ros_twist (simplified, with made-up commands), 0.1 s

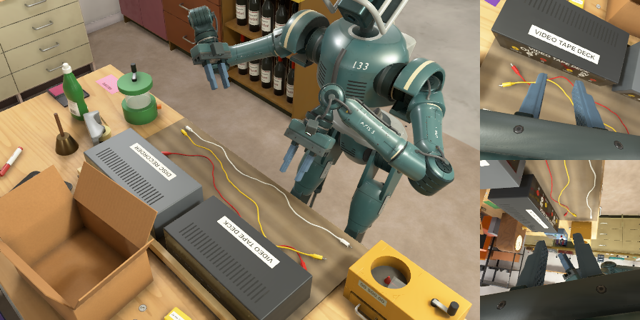R 427 -205 303, 28 70 -66, -95 9 -30, 34. L 517 167 268, 61 0 -79, 14 -98 11, 34. Base. Camera 1202 750 1133, -49 -55 -68, -74 68 -2

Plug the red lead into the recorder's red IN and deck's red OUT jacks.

right_twist: {linear: {x: 0.063, y: -0.133, z: -0.075}, angular: {x: -0.69, y: -0.11, z: 0.13}}
right_gripper: {position: 0.034}
left_twist: {linear: {x: 0.018, y: -0.015, z: -0.085}, angular: {x: -0.23, y: 0.09, z: 0.63}}
left_gripper: {position: 0.034}
cmd_vel: {linear: {x: 0.000, y: 0.000}, angular: {z: 0.00}}
